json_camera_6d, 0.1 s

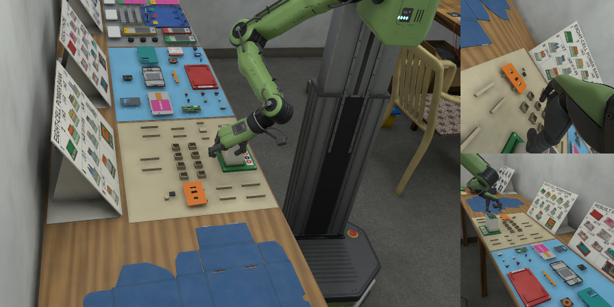R -16 5 1407, -27 53 80, -92 9 -37, 38, tips 15 10 113, 15 83 114, 6 44 74, -10 40 66. Base. Camera 922, 10 -80 -59
{"arm": {"position": [-0.016, 0.005, 1.407], "rotation": [0.267, 0.845, -0.463, -0.924, 0.089, -0.372], "gripper": 0.038, "thumb": [0.015, 0.010, 0.113], "index": [0.015, 0.083, 0.114], "middle": [0.006, 0.044, 0.074], "ring": [-0.010, 0.040, 0.066]}, "base": [0.000, 0.000, 0.000]}

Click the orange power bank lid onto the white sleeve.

{"arm": {"position": [-0.047, 0.036, 1.390], "rotation": [0.223, 0.883, -0.412, -0.941, 0.084, -0.329], "gripper": 0.038, "thumb": [0.015, 0.010, 0.114], "index": [0.015, 0.082, 0.114], "middle": [0.006, 0.044, 0.074], "ring": [-0.010, 0.040, 0.066]}, "base": [0.000, 0.000, 0.000]}
